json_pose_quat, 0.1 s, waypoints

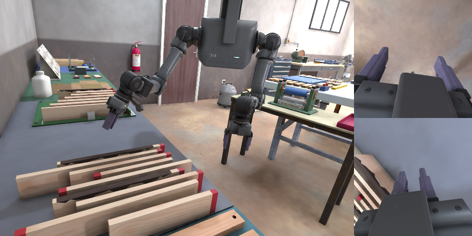R 588 -517 130, 25 -40 -88, -96 3 -28, 26. L 460 53 26, 0 0 -100, 0 -100 0, 94. Base. Camera 1372 -202 489, -93 -4 -35, -7 99 7
{"right": {"position": [0.588, -0.517, 0.130], "rotation": [0.047, 0.656, -0.715, 0.238], "gripper": 0.026}, "left": {"position": [0.460, 0.053, 0.026], "rotation": [0.000, -1.000, 0.000, 0.000], "gripper": 0.094}, "base": [0.000, 0.000, 0.000]}

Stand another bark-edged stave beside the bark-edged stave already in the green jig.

{"right": {"position": [0.647, -0.481, 0.128], "rotation": [0.080, 0.753, -0.611, 0.229]}, "left": {"position": [0.461, 0.053, 0.026]}}
